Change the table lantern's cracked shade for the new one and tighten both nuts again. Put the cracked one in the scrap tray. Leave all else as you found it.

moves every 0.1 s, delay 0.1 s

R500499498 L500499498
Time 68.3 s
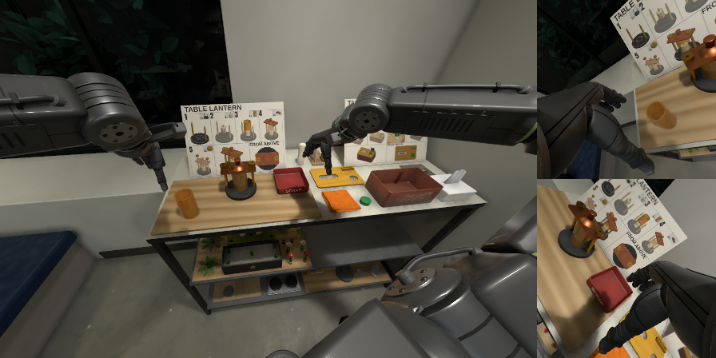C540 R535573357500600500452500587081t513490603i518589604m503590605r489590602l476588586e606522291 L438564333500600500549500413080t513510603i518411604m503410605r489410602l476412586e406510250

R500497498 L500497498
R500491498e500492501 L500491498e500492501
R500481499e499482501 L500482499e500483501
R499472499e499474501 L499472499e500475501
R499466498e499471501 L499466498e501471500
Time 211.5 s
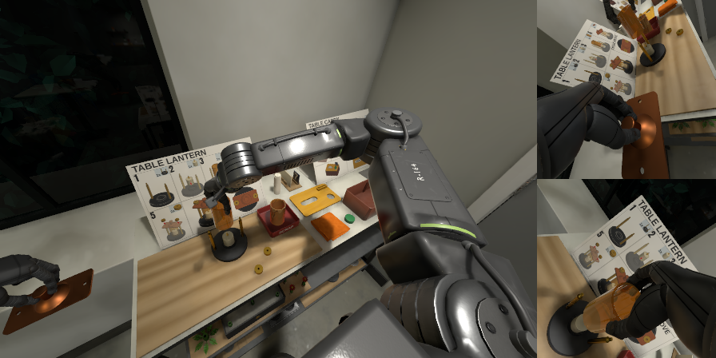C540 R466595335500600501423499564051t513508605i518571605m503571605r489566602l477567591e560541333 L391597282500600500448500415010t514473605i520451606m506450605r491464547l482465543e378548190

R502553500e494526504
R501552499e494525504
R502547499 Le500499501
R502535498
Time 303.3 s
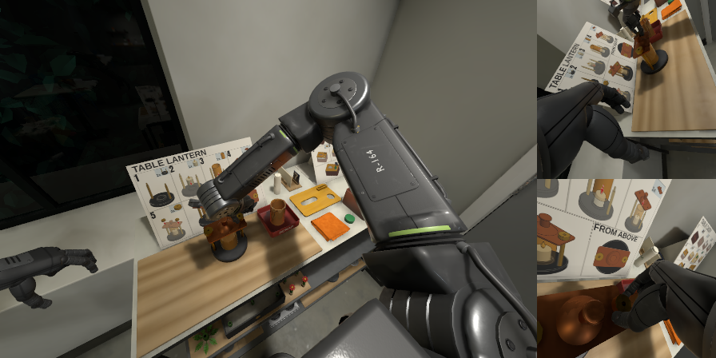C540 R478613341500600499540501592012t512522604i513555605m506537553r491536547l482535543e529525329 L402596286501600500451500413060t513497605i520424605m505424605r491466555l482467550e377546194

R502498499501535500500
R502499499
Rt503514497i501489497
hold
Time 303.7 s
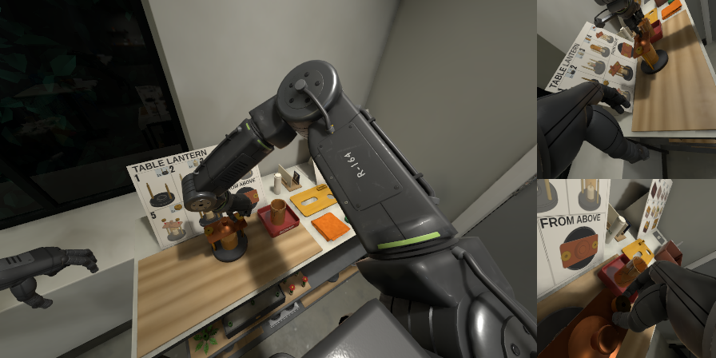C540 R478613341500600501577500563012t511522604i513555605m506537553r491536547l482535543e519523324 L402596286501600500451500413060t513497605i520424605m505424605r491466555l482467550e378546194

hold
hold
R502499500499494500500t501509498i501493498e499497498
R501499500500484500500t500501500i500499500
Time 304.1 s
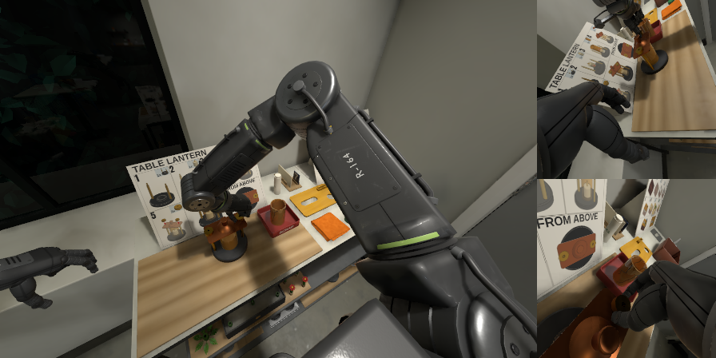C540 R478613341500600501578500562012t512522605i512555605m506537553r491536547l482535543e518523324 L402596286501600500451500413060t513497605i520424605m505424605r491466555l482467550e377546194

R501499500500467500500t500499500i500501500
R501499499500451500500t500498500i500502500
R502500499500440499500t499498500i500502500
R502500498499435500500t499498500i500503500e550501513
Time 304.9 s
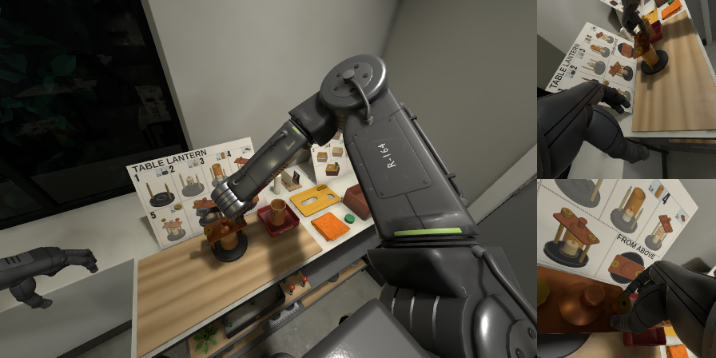C540 R477613341501600499487501599019t512517605i512560605m506537553r491536547l482535543e540523329 L402596286501600500451500413060t513497605i520424605m505424605r491466555l482467550e377546194

R503499501501433502500m499500506r500499506l500499503e575551502
R503499501500433502500m500500505l501498503e557537496
R503499501500437502500m500500502r500499504l501499503e538519494
R502499501500441502500m500500502r500500502
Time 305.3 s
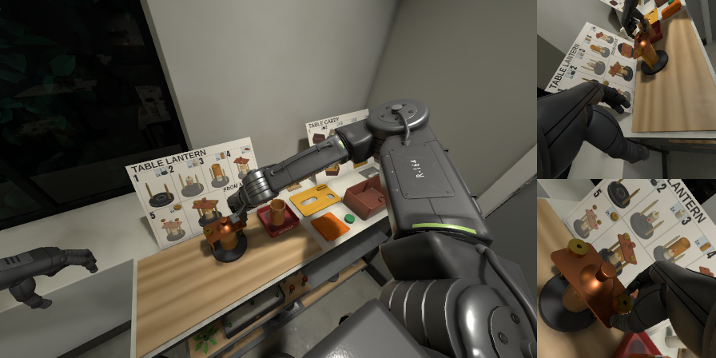C540 R477613340503600499422503563018t513518605i512561605m505537559r491534553l482533547e564539331 L402596286501600500451500413060t513497605i520424605m505424605r491466555l482467550e377546193

R500498502500445502500
R499498502500447503500l500500501
R499497502499446503500m500500501
R500498500498442502500e484531509
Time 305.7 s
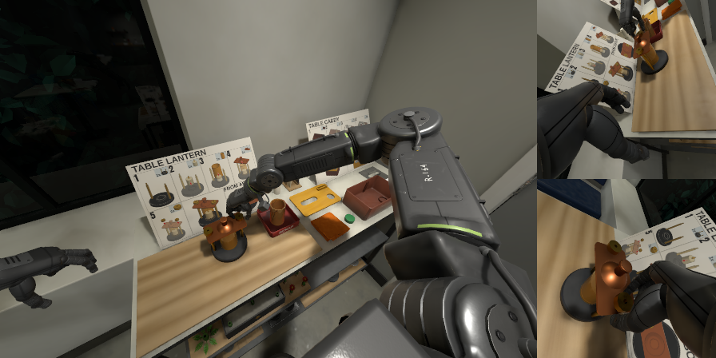C540 R478613341503600501400503503019t513518605i512561605m505537561r491534555l482533549e568541331 L402596286501600500451500413060t513497605i520424605m505424605r491466555l482467550e377546194

R500498499498437502500
R499499498498434502500e461522511
R499499498499434502500
R500499498499442501500e452508508
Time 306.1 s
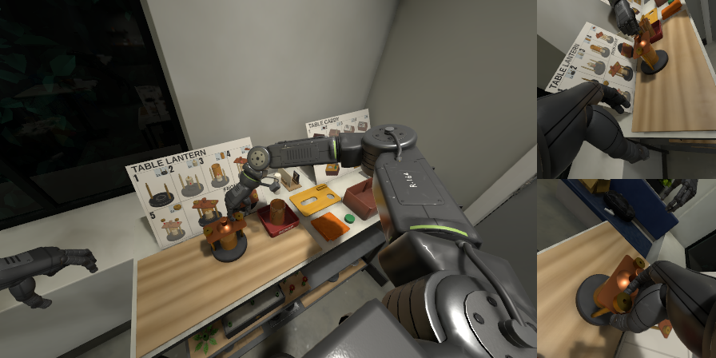C540 R478613341502600501420502440019t513518605i512562605m505537562r491534555l482533550e562550334 L402596286501600500451500413060t513497605i520424605m505424605r491466555l482467550e377546193

R500498498499453500500e458498504
R501499499500470500500
Rm500500501
R501499500
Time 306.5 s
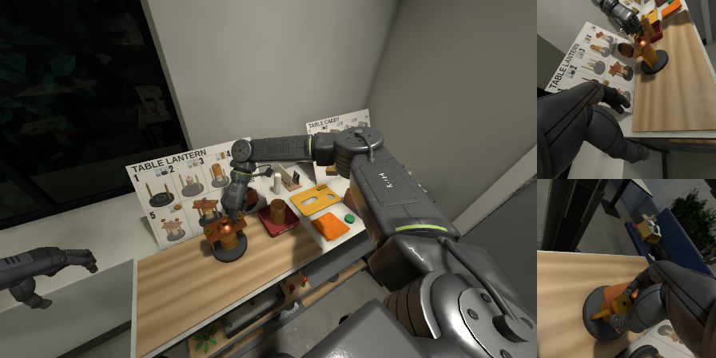C540 R478613341500600499465500406018t513518605i512561605m505537562r491534555l482533550e549552336 L402596286501600500451500413060t513497605i520424605m505424605r491466555l482467550e377546193

hold
hold
hold
R501500499500502500500t500507500i500495500
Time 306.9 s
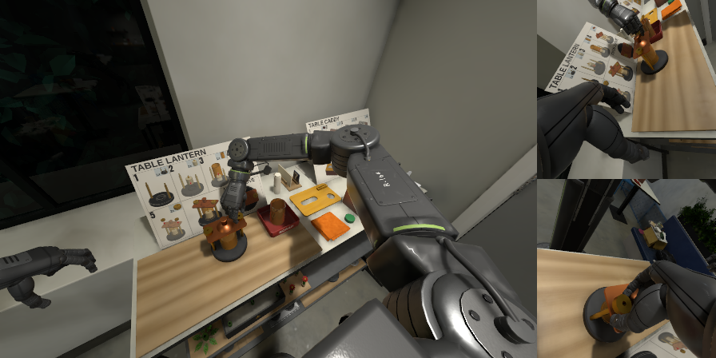C540 R477612341500600500469500405018t513518605i512561605m505536562r491534555l482533550e548551336 L402595286501600500451500413060t513497605i520424605m505424605r491466555l482467550e377546193

R501499499500504500500
R501499499500507500500t500507500i500494500
R501499499500510500500t500503499i500497499
R501500499500520500500t500508498i501492498m500500499r500500499l500500499e514497499
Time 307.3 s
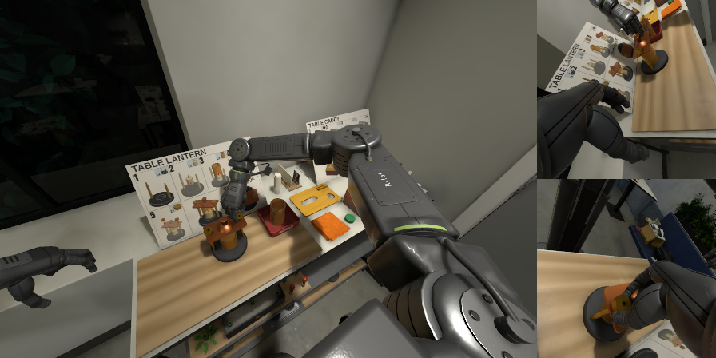C540 R477612341500600500464500407013t512522605i512558606m505536562r491534555l482533550e548551336 L402595286501600500451500413060t513497605i520424605m505424605r491466555l482467550e377546193

R501500499500532500500t501513496i502487496m500500497r500500497l501500498
R502500500501548500500t501515495i502486496e537488494
R502499500501559500500t503515495i502486496m500500497l501501498
R502499500501567501500t503514496m500500497r500500498l501500498
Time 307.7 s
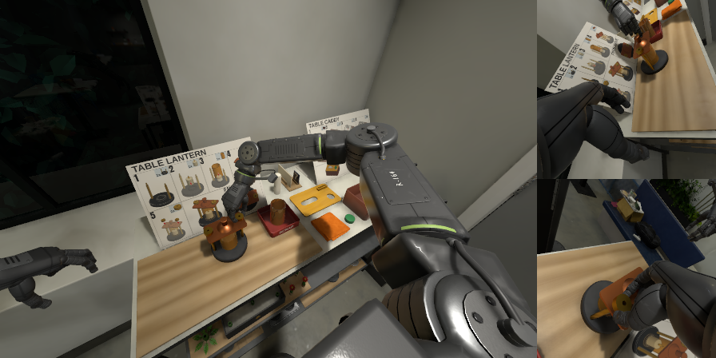C540 R477613341501600501432502426010t511524604i513557605m506537560r491534553l482533548e556550335 L402596286501600500451500413060t513497605i520424605m505424605r491466555l482467550e377546193

R501499500500568502500r500500498l500500498e528465488
R501499499500561502500m500500497r500500498l500500498
R501498499500551503500
R501499498500543502500m500500497r500500498l500501498e490461492
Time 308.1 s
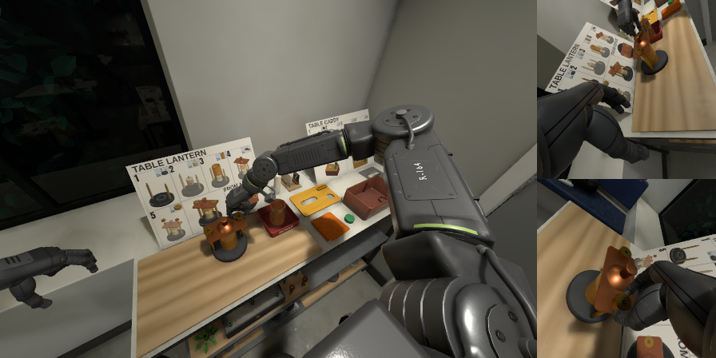C540 R477613342502600501400502490010t513524604i513557605m506537556r492534551l482533545e565540332 L402596286501600500451500413060t513497605i520424605m505424605r491466555l482467550e377546194

R501499497499542501500e500490497
R501500497499549501500e510526504
R501499499501558501500m500501499r500501498l500501499e506539509
R501498501502566501500t505512497m500501499
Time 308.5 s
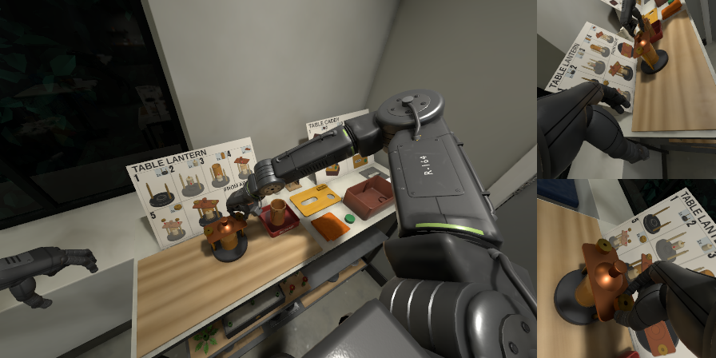C540 R478614340502600499408503539009t510525604i512557605m506537554r492534549l482534544e565533330 L402596286501600500451500413060t513497605i520424605m505424605r491466555l482467550e377546194

R501497502503571502500e466516511
R500498501502572501500e449500510
R500499500502572501500e431479504
R501499500502571500500e420464495
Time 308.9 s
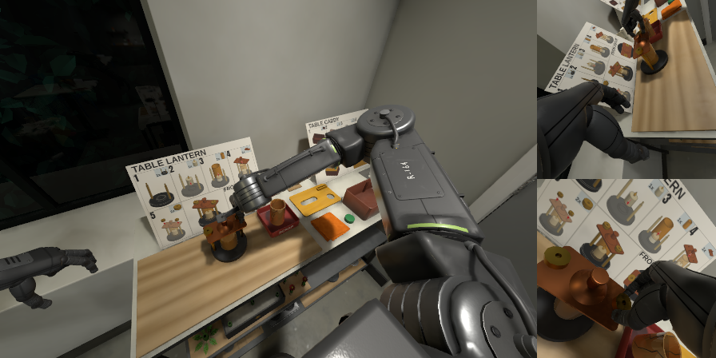C540 R477613341500600499461501592010t514524605i513556605m506538553r492535547l482535543e558540333 L402596286501600500451500413060t513497605i520424605m505424605r491466555l482467550e377546194

R501498500502572499500t501513496r500501499e415456485
R502498500502572498500e417458476
R502498500501569498500e426467473
R502498500501559499500e442478475
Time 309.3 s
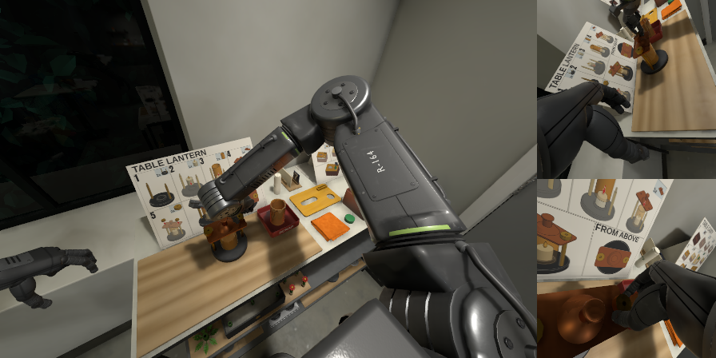C540 R477613341499600499539501592011t513523605i513555605m506538553r492536547l482535543e534528331 L402596286501600500451500413060t513497605i520424605m505424605r491466555l482467550e377546194

R502498500501546499500e459488481
R502498499500528499500
R501498499500514499500t503515496i501489497r500501500
hold
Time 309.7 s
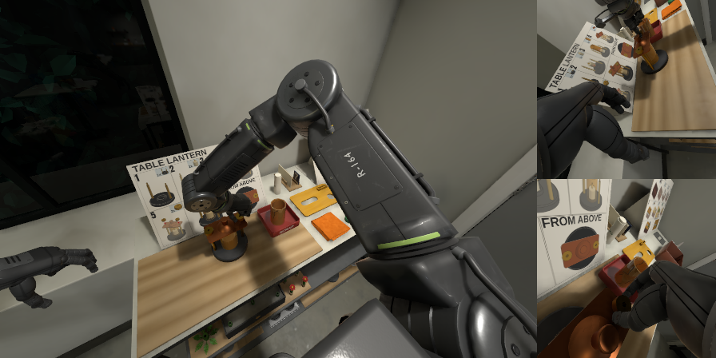C540 R478613341500600501577500564011t512522605i513555605m506538553r492536547l482535543e519522324 L402596286501600500451500413060t513497605i520424605m505424605r491466555l482467550e378546194

hold
hold
R502499499499493500500t503510498i501493498
R502499499499484500500t500502500i500498500
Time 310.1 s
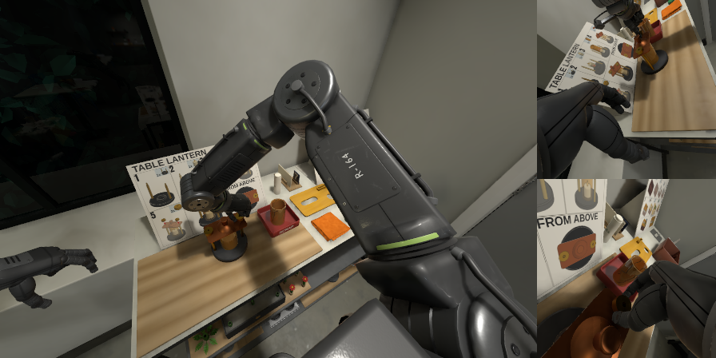C540 R478613341500600501578499562011t512523605i512555605m506538553r492536547l482535543e517522323 L402596286501600500451500413060t513497605i520424605m505424605r491466555l482467550e377546194

R502499499499467500500t500499500i500501500e512488499
R502499499500452500500t499499500i500501500
R502499499500440500500t499499500i500502500
R502500498500435500500t499498500i500502500e550502514
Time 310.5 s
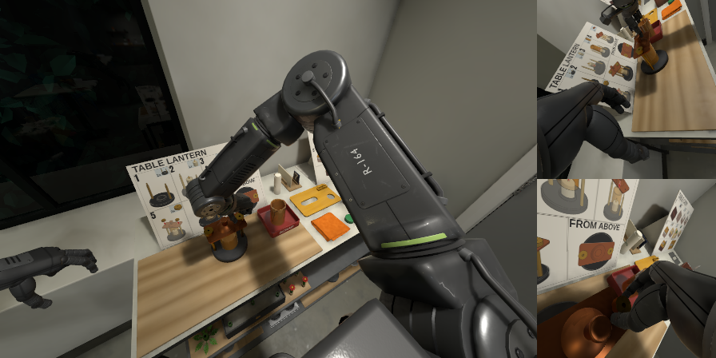C540 R478613341500600500550500587015t513520605i512557605m506538553r492536547l482535543e521520323 L402596286501600500451500413060t513497605i520424605m505424605r491466555l482467550e377546194

R502500497499433500500t499498499i500502500e570522524
R502500498499432500500i500502500m500500502r500500501l500500501e585541527
R502499499500432501500t500499500m500499505r500498503l500499503e589552521
R502499500500433501500r500499502e587556512
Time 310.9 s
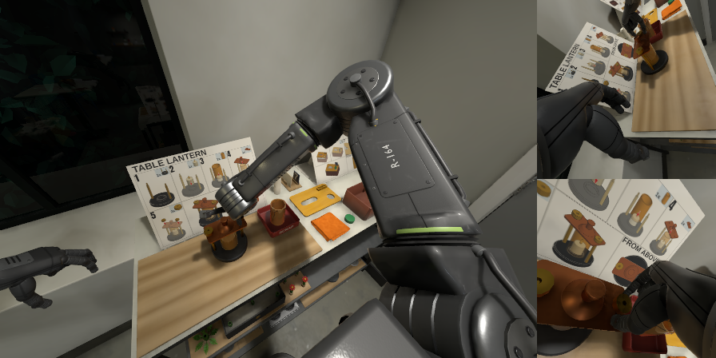C540 R477613341501600499477502597019t512517604i512560605m506537554r492536547l482535543e540523329 L402596286501600500451500413060t513497605i520424605m505424605r491466555l482467550e377546194

R502499501501433501500m500499503l500500502e576552503
R503499501500434501500t501500500m500500503r500500502l500500502e557539497
R503499501500437502500m500500503l500500502
R502499501500442503500m500500503r500498503
